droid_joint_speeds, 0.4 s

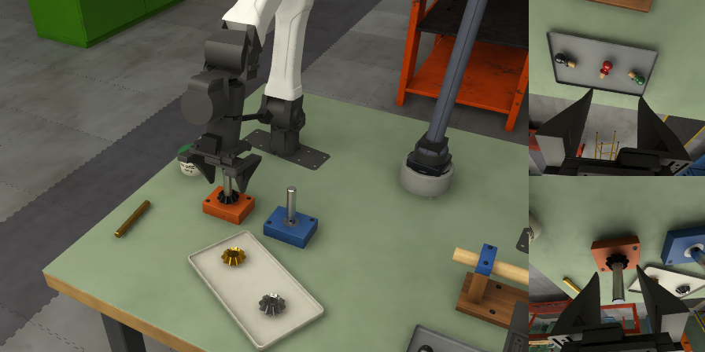R joints 8 -13 128 48 91 -2, 292 -272 63, 27 2 -96, -17 98 -3, 62. L joints -1 24 78 78 87 4, 398 293 111, 1 -4 -100, -8 100 -4, 75. Camera 880 230 648, -65 -47 -60, -58 82 -1

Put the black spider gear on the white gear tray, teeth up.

[-0.01, 0.01, 0.04, -0.08, -0.02, 0.00, 0.17, 0.00, 0.00, 0.00, 0.00, 0.00, 0.00, 0.00]
